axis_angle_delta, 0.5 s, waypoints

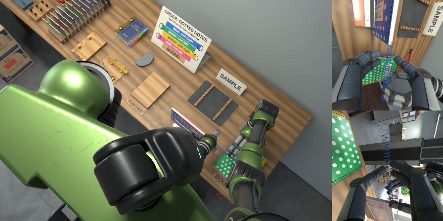R 384 -102 168, -96 1 -28, -28 4 96, 8, tips 0 -12 145, 12 13 146, -12 13 146. L 374 -6 168, 45 -2 -90, 90 2 44, 27, tips 0 23 145, 12 -21 146, -12 -22 146. Base. Camera 33 -53 1336, 26 23 -94, 65 -76 -1

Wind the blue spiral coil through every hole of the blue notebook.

right position: 0.1 0.0 0.0; gripper: 0.0; thumb: 0.0 0.5 -0.2; index: 0.0 -0.4 -0.1; middle: 0.0 -0.6 -0.2
left position: 0.0 -0.5 -0.2; rotation: -0.01 -1.00 0.02 36.3; gripper: 2.8; thumb: 0.0 0.0 0.0; index: 0.0 0.0 0.0; middle: 0.0 0.0 0.0
base: 0.0 0.0 0.0
